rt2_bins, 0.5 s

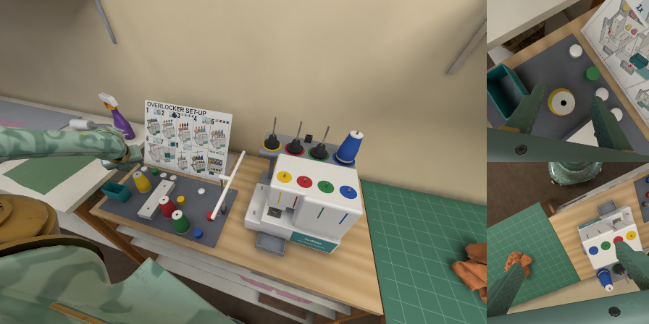R 323 -129 644, 0 0 -100, 0 100 0, 110. L 341 650 145, 27 42 -87, 83 -55 -1, 56. Base. Head 30 45. Camera 127 41 646, 62 35 -70, 50 -87 0

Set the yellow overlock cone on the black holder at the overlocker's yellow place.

0 128 128 128 128 128 128 0 127 128 98 128 128 128 117 128 128 128 128 128
